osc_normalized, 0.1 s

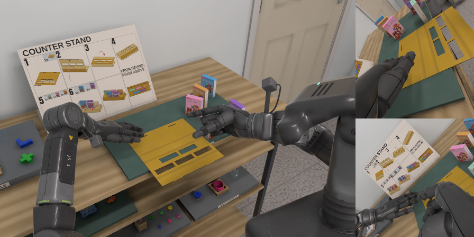R 425 102 224, 26 94 -21, 92 -30 -24, 72, tips 15 -12 123, 16 106 124, 6 43 75, -10 40 66, -21 39 60. L 577 277 55, 3 -6 -100, -38 92 -7, 29, tips 55 -104 75, 26 -141 100, 4 -153 102, -18 -145 97, -39 -120 89. Base. Camera -110 377 697, 73 -32 -60, -40 -92 0

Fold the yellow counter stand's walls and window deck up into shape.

[-0.072, 0.068, -0.100, -0.035, 0.064, -0.080, -0.49, 0.000, 0.000, 0.000, 0.000, 0.000, 0.000, 0.000, 0.000, 0.000, 0.000, 0.000, 0.000, 0.000, 0.000, 0.000, -0.002, -0.001, -0.023, 0.000, 0.000, 0.000, 0.41, 0.000, 0.000, 0.000, 0.000, 0.000, 0.000, 0.000, 0.000, 0.000, 0.000, 0.000, 0.000, 0.000, 0.000, 0.000, 0.000, 0.000, 0.000]
